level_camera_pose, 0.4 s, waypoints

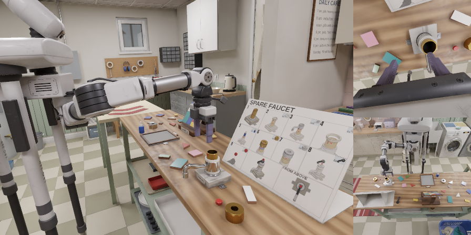R 86 279 732, 0 100 0, 43 0 -90, 72. Base. Camera 439, -1 26 96, 100 6 0
R521570433500600500543500410072 B500500500

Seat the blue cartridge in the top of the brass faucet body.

R502564464499600499537500407032
